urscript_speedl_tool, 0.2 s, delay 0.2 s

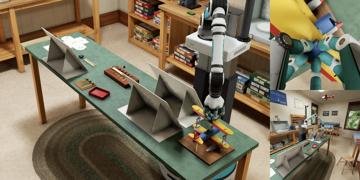R 430 1206 1649, 4 100 5, 61 1 -79, 18, tips 0 -18 144, 19 -5 145, 9 13 144, -8 14 144, -20 -5 145. Base. Camera 1395, 0 53 85, 100 0 0

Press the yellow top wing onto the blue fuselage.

speedl(in_tool([-0.006, 0.002, 0.049, 0.00, 0.00, 0.00]), a=5)
rq_move(251)
set_thumb([0.000, 0.000, 0.000])
set_index([0.000, 0.000, 0.000])
set_middle([0.000, 0.000, 0.000])
set_ring([0.000, 0.000, 0.000])
set_little([0.000, 0.000, 0.000])
set_base([0.000, 0.000, 0.00])
